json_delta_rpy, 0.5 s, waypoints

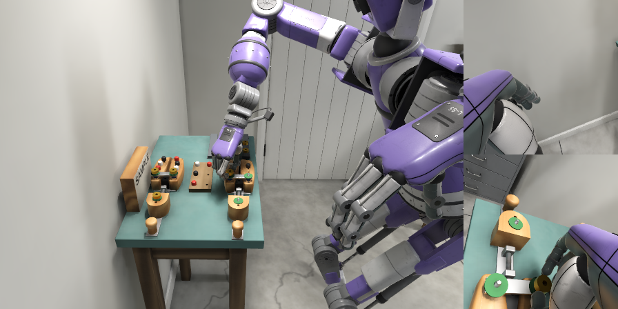R 452 -29 54, 0 -1 -100, 49 87 -1, 13, tips 18 27 107, 17 66 108, 6 43 74, -10 40 66. L 269 441 332, 0 0 -100, -98 -18 0, 96, tips 15 12 123, 21 -106 124, 4 -106 125, -13 -107 122. Base. Camera 438 709 573, 1 -85 -52, -100 -1 0

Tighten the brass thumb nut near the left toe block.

{"right": {"position": {"x": 2.1, "y": -0.5, "z": 0.5}, "rotation": {"roll": 0.3, "pitch": 0.3, "yaw": 0.5}, "grip": 0.08, "thumb": {"thumb_x": 0.0, "thumb_y": 5.0, "thumb_z": 0.0}, "index": {"index_x": 0.0, "index_y": -5.0, "index_z": 0.0}, "middle": {"middle_x": 0.0, "middle_y": -0.4, "middle_z": -0.1}, "ring": {"ring_x": 0.0, "ring_y": 0.1, "ring_z": -0.1}}, "left": {"position": {"x": 0.5, "y": -0.9, "z": 0.5}, "rotation": {"roll": -0.2, "pitch": 0.0, "yaw": -0.8}}, "base": {"forward": 0.3, "left": 0.3, "turn_left": 0.0}}
